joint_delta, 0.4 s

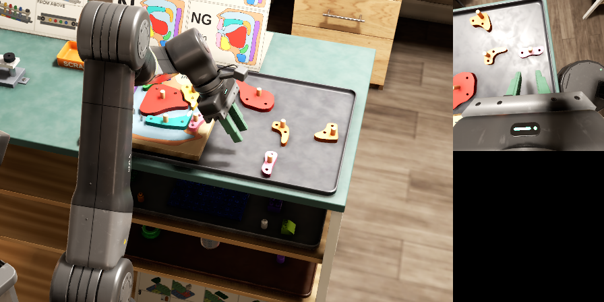R joints -26 38 88 -35 63 115, 581 70 78, 17 -48 -86, -94 -33 0, 30. Torso joints 361. Base. Camera -416 -621 1168, 59 43 -69, 60 -80 2

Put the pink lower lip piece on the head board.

R582526463514524519500 B500500500
